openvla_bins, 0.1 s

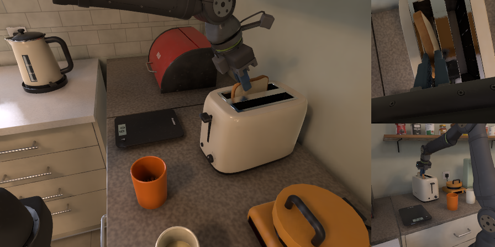R 154 -103 572, 46 59 66, 37 55 -75, 8. Camera 471, 1 -80 -59

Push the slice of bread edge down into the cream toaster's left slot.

128 128 128 128 128 128 69
